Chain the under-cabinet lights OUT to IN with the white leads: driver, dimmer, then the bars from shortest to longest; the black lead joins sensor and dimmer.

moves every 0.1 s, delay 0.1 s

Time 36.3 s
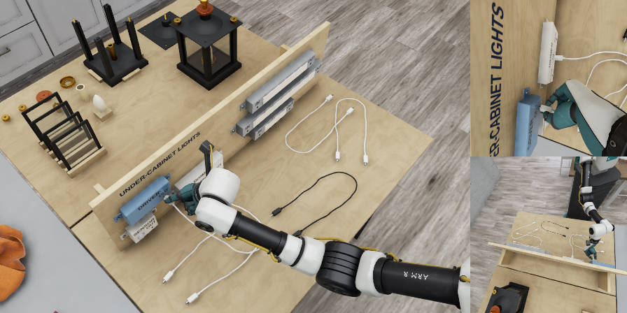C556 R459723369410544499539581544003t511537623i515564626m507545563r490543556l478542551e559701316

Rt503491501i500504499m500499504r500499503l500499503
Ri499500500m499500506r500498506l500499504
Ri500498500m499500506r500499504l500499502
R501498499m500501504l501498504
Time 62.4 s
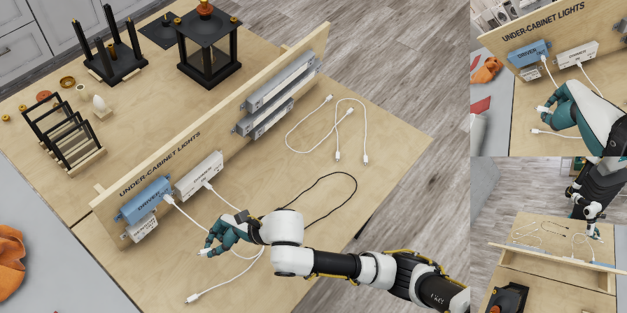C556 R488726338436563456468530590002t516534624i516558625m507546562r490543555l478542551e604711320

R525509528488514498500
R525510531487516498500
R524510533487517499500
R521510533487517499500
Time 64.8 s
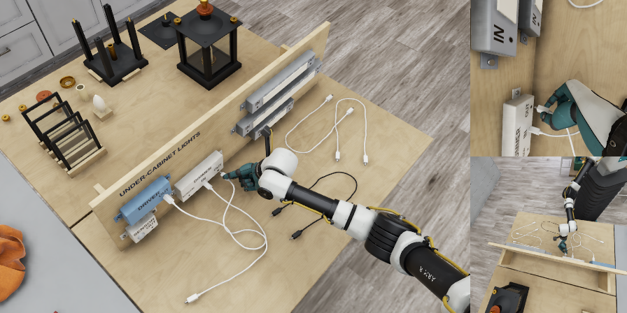C556 R496748402410543500538581545002t517534624i516558625m507546562r490543555l478542551e588700333

hold
hold
hold
R500497498
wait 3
R501498500500498500500
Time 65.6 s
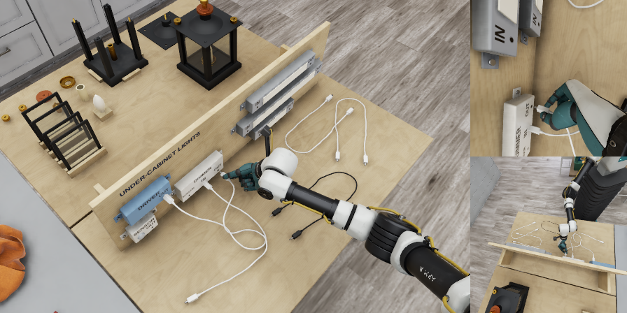C556 R496748402410543500538581545002t517534624i516558625m507546562r490543555l478542551e589700333

R500498501501495501500
R500497501501494501500
R500498501501495501500
R498498502
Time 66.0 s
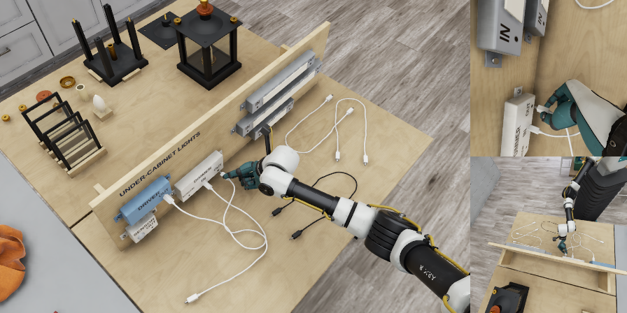C556 R496748402409542494534581548002t517534624i516558625m507546562r490543555l478542551e588699334

R495498503
R494497502
R494496502
R496496501t500510497i502490497m500500501
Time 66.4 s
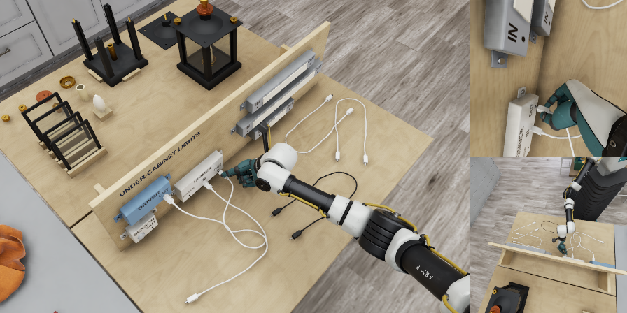C556 R494748404409542494534581548002t516534624i516558625m507546562r490543555l478542551e584698333

Rt500512496i502488496
Rt502514495i503485494
Rt502516494i503483493
Rt502518493i503481492
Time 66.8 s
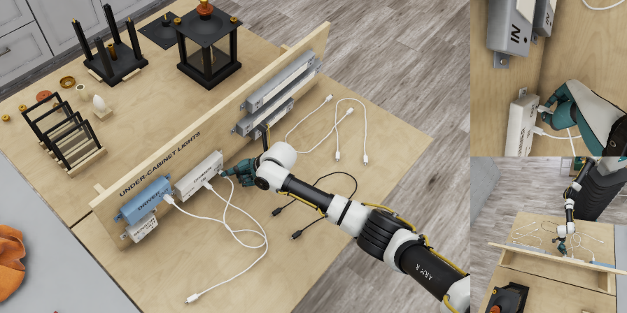C556 R494747404409542494534581548001t516535624i516558625m507545563r490543555l478542551e584698333

Rt503520492i504479491
R497497499t503524490i505476488
R495497500t504531485i506469483
R494497501i507468482
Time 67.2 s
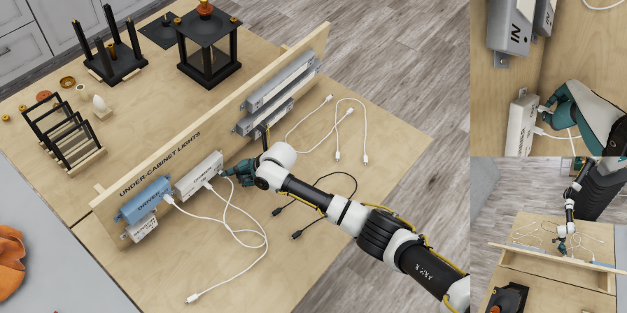C556 R494748404409542494534581548001t515536624i516557625m507545563r490543555l478542551e583698333

R492497502t505532484
R491496502
R490495503
R489495503t507531485
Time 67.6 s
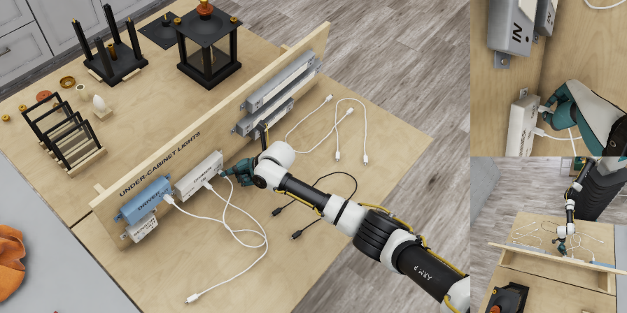C556 R493748405410542494535581548000t513537623i516558625m507545563r490543555l478542551e580698333

Rt506531484
R490495502
hold
hold
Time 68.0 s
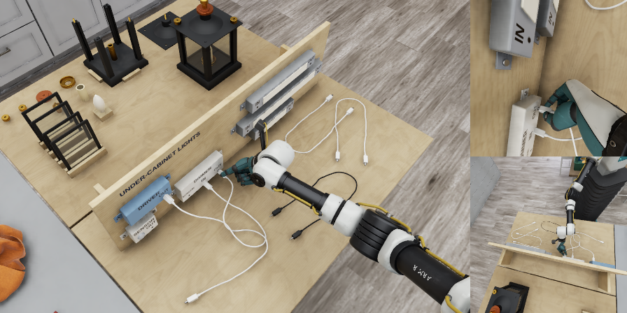C556 R493748405410543494535581548000t511537622i516558625m507546563r490543555l478542551e579697333

hold
R492494500t508531484i507466481
R492493499
R491492499t509532484i508465480
R490491499
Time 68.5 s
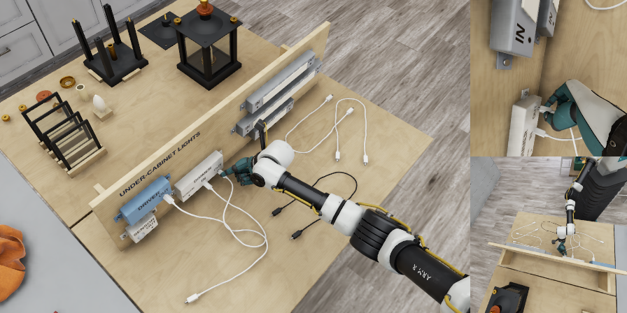C556 R493748405410543494535581548000t511538622i516559625m507546563r490543555l478542551e579697333

R489490500
R488490501
R487491501
R486491501
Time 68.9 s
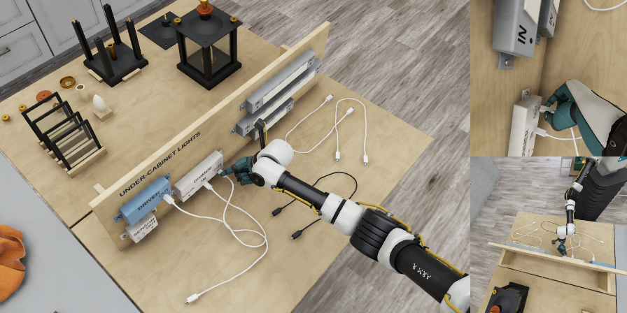C556 R493747406410543494536580548000t511539622i516559625m507546563r490543555l478542551e578697333

hold
R487492500
hold
hold
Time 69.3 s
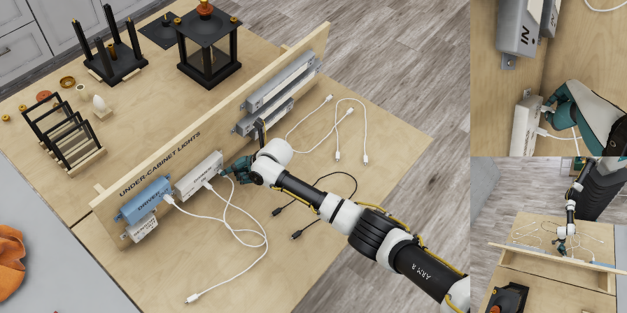C556 R492747406410544494536580547000t509539622i515560625m507546563r490543555l478542551e578697333

R488492498
R488492497
hold
R488493497
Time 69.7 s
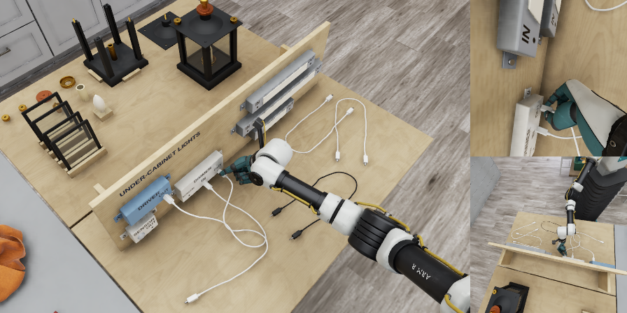C556 R491746406410543494536580548000t511539622i515561625m507546563r490543555l478542551e578697333

R488492498
R487491498
hold
R487492499
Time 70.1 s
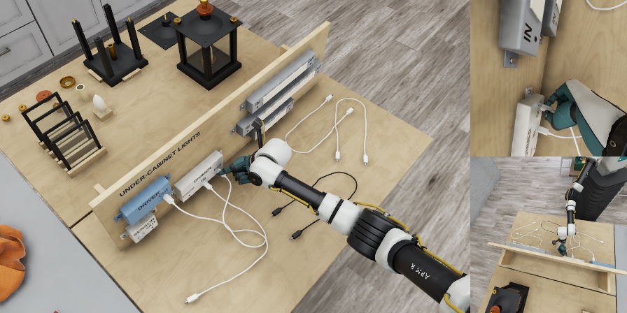C556 R491746406410544494536580548000t511540622i515562626m507546563r490543555l478542551e577697333

hold
hold
R488493498
R488493499
hold
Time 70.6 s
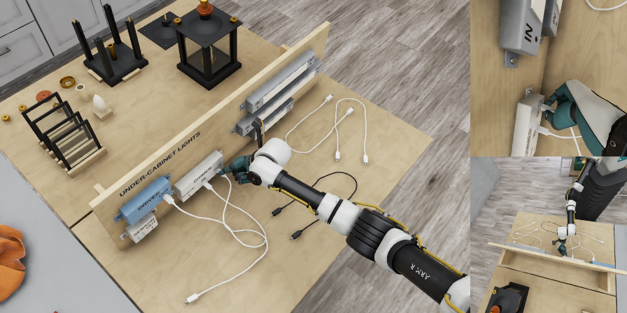C556 R491746406410544494536580548000t511540622i515562626m507546563r490543555l478542551e577697333

R489494499
R496497498
R502499498t506523489i506469486
R502500499501499502500t502508497i502489497
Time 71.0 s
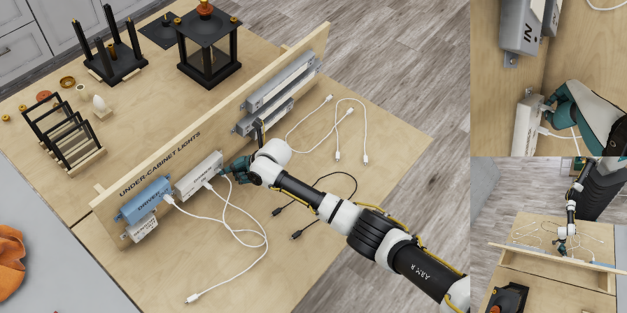C556 R491747406410543494535580548000t512540622i515561626m507546563r490543555l478542551e579697333

R501499499t499500499i500502500
Rt499499499i499504500
Rt499497500i499506500
Rt501492501i499506500m500498503r500498504l500499504
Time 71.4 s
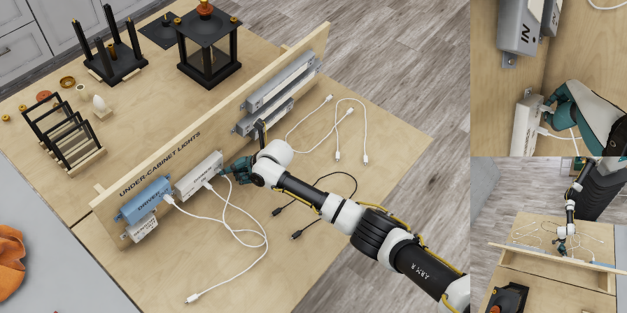C556 R491747406409541494533581549003t511537622i515564626m507546563r490543555l478542551e580697333

Rt503490502i500502500m500499504r500499503l500499503
Rm499500505r500498507l501498506
Rt502497501i500498500m500500504r500499503l500500503
Rm500498505l500500503
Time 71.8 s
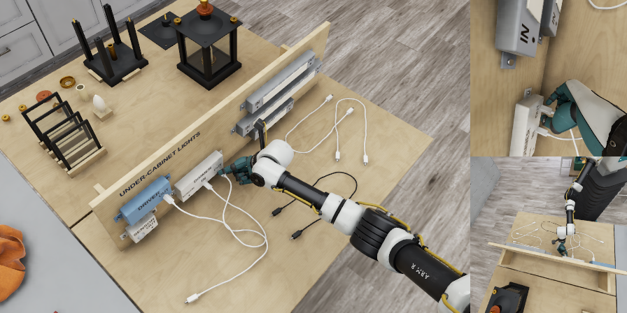C556 R492747406409541494533581549014t514527624i515568626m506544567r490541561l479540556e580697333

Rm500498504r500500502l500500502
Rm500499504r500500503
Rt501500500r500500502
R502497498r500500502l500500501
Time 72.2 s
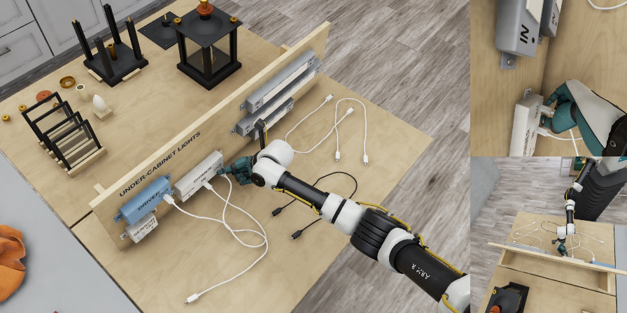C556 R492747406409541494533581549012t514527624i515567626m507542573r490541564l478540558e580697333

R509491498m499501501
R517484496501499500500r500500502
R522476491504496498500l501499501
R523471485509491496500m500501501
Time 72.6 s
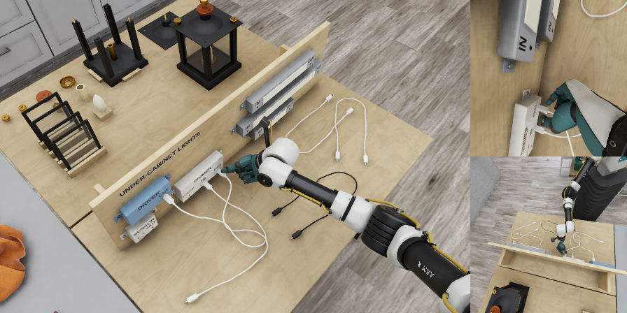C556 R498742404410543493533579551012t515527624i515567626m506543574r490541566l478540559e591696337

R518468478513487495500
R511469472515484495500
R504472467516483495500
R500475464516483495500
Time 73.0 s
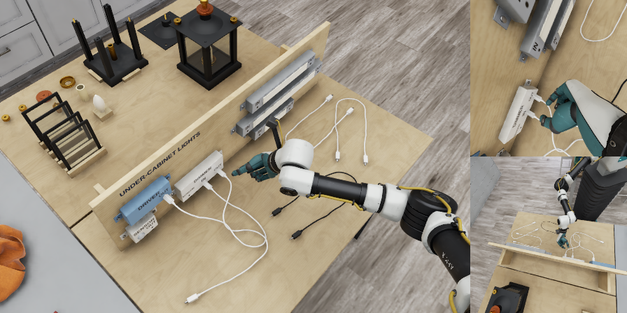C556 R503729392417553484524561575013t515527624i515567626m506544574r490541566l479539560e609686343

R497479462516483496500
R495482460517483497500
R493487458517483498500
R492489457516484499500
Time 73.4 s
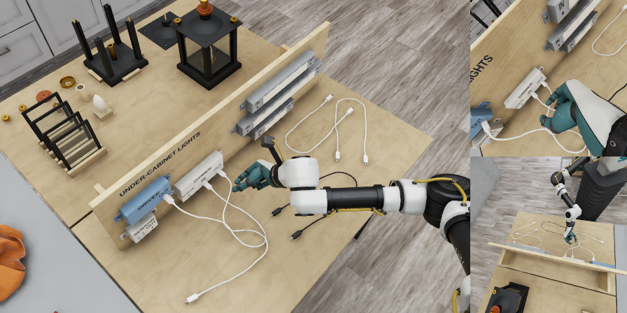C556 R502723377423561479508542590013t515527624i515567626m506544574r490541566l479539560e616680344

R492492456516485499500
R492495455516486500500
R493498453515487501500
R495500453515487502500
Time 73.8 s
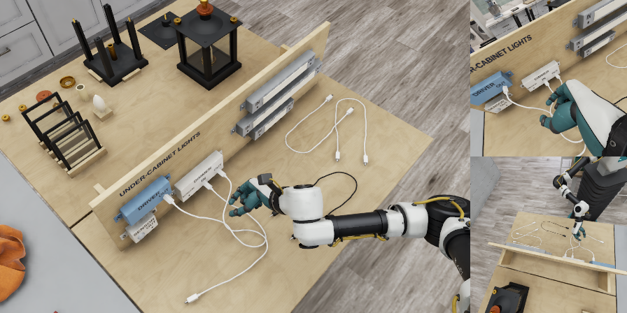C556 R499721358428566478489520597013t515527624i515567626m506544574r490541566l479539560e617695335

R497502456514489503500
R499504463512491503500
R500504471508493502500
R501503479505496502500
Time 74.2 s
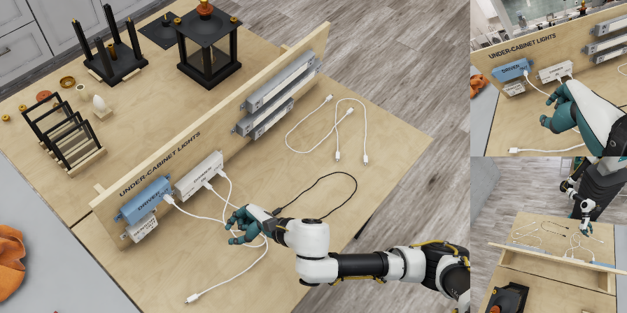C556 R499723342429567480475502597013t515527624i515567626m506544574r490541566l479539560e617711317

R500502489503498501500
hold
R499499499
hold
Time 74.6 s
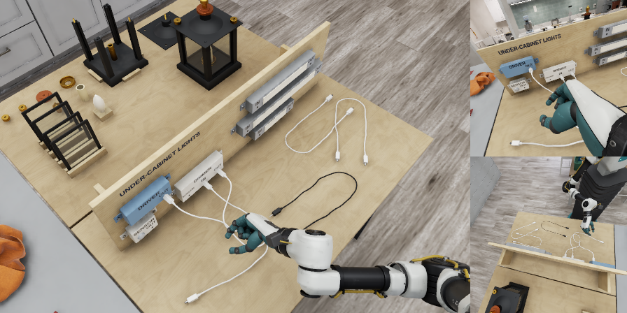C556 R499724340428567481474499596013t515527624i515567626m506544574r490541566l479539560e617714313

hold
hold
R499499498
R498500498
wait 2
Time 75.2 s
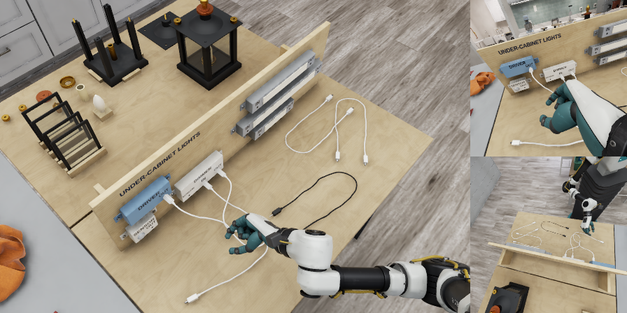C556 R499724340428567481474500596013t515527624i515567626m506544574r490541566l479539560e617714312

hold
B499499505
B497496518
B495492536
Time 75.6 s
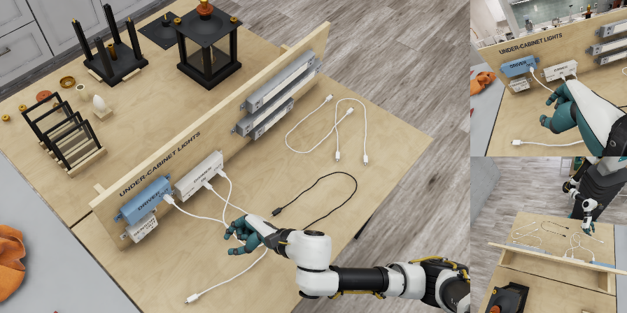C556 R496724337429567478470499595013t515527624i515567626m506544574r490541566l479539560e616714314

B492489550
R500499501 B491487558
B491487559
B492488552
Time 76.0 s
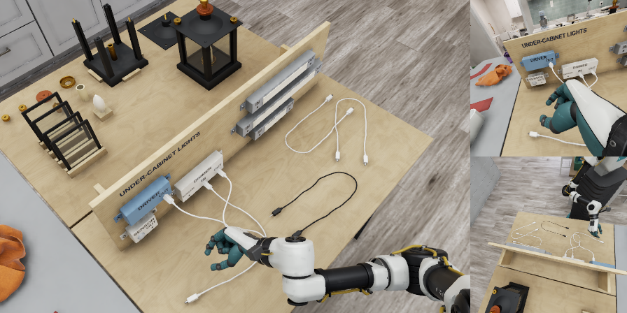C556 R485724326433567468456500590013t515527624i515567626m506544574r490541566l479539560e606714321

B494491540
B497496521
hold
hold
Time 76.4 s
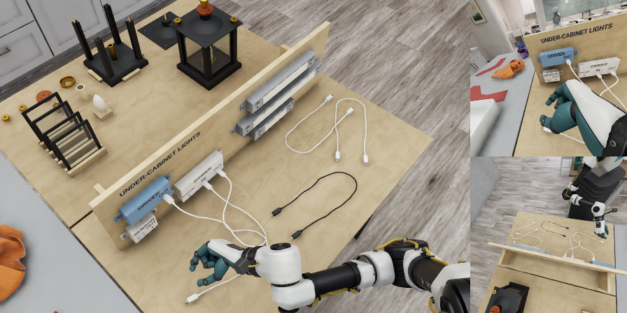C556 R480724319436567463449500586013t515527624i515567626m506544574r490541566l479539560e600714323

hold
hold
hold
hold
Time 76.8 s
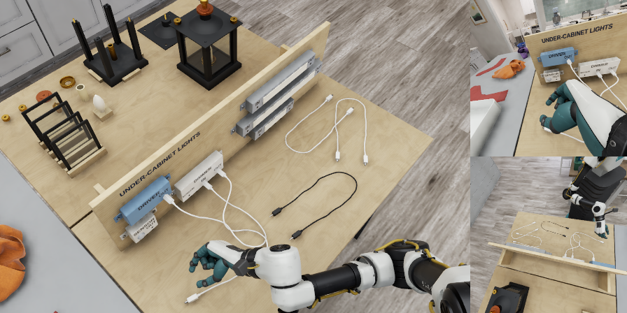C556 R480724320436567463450500586013t515527624i515567626m506544574r490541566l479539560e601714324

hold
hold
R500500498
R501508499
R502517500
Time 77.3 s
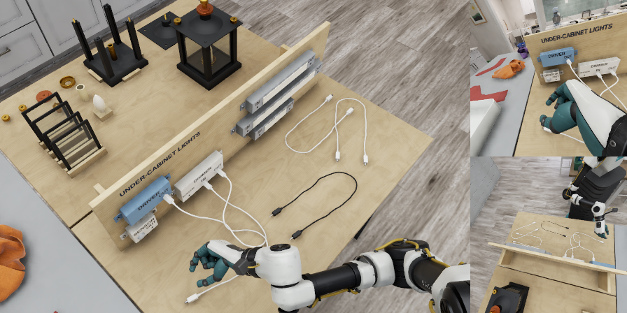C556 R480724320436567463450499586013t515527624i515567626m506544574r490541566l479539560e601714323

R502528500
R502535500
R500537499
R498534498
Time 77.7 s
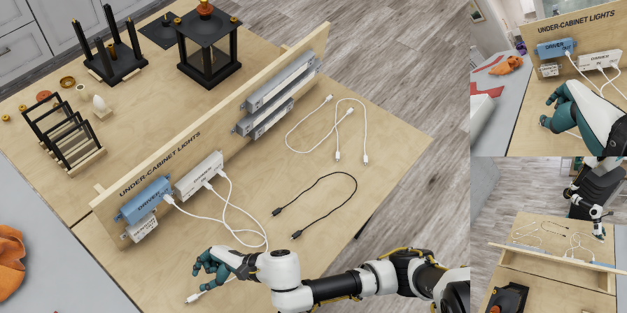C556 R481737320436567463450500586013t515527624i515567626m506544574r490541566l479539560e604718316

R497527497
R497519497
R497511497
R498506498
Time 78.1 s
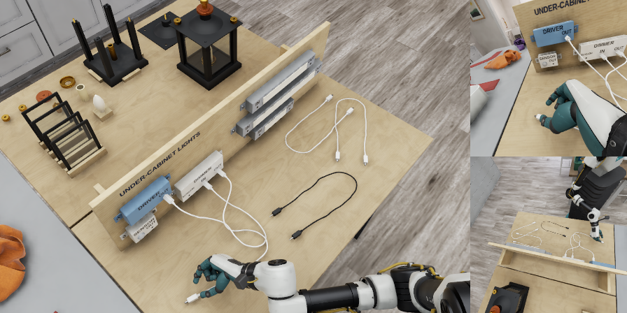C556 R480748319436567463450500586013t515527624i515567626m506544574r490541566l479539560e603721310

R499502499
hold
R500499499
hold
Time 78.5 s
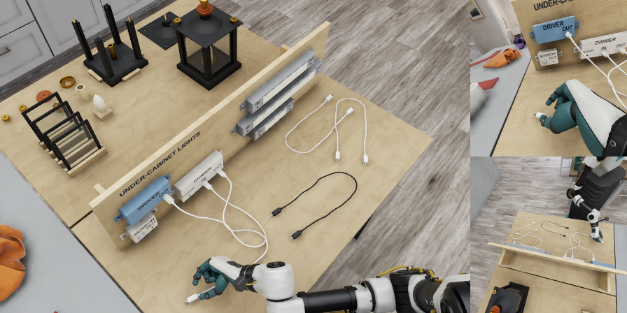C556 R479750319436567463450500586013t515527624i515567626m506544574r490541566l479539560e603721310

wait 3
R497504498501500498500
R495509496502500495500
R493511495503500493500
R493512495504500493500
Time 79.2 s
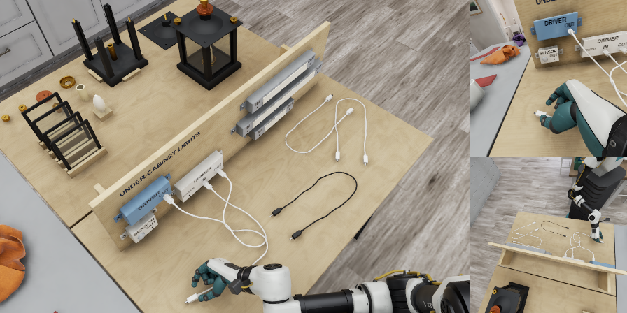C556 R478753318440572465450500586013t515527624i515567626m506544574r490541566l479539560e599723306

R494512495503499495500
R496511496
R497507498
R498504498
